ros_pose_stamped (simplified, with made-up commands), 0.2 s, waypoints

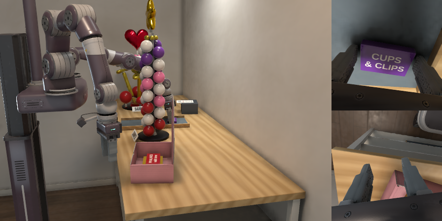R 235 -445 138, 0 0 -100, -34 94 0, 50. L 625 336 23, 18 -4 -98, 22 98 0, 94. Base. Camera 228 -1518 572, 19 95 -25, 98 -19 -1
right_pose: {position: {x: 0.2353, y: -0.4448, z: 0.1380}, orientation: {x: 0.174, y: -0.985, z: 0.002, w: 0.001}}
right_gripper: {position: 0.0496}
left_pose: {position: {x: 0.6247, y: 0.3363, z: 0.0234}, orientation: {x: 0.111, y: 0.990, z: -0.011, w: 0.092}}
left_gripper: {position: 0.0940}
base: {forward: 0.0000, left: 0.0000, turn_left: 0.000}

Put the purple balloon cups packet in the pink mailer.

right_pose: {position: {x: 0.2351, y: -0.4448, z: 0.1381}, orientation: {x: 0.174, y: -0.985, z: 0.002, w: 0.000}}
left_pose: {position: {x: 0.6248, y: 0.3364, z: 0.0236}, orientation: {x: 0.111, y: 0.990, z: -0.011, w: 0.092}}
left_gripper: {position: 0.0900}
base: {forward: -0.0001, left: -0.0002, turn_left: 0.000}
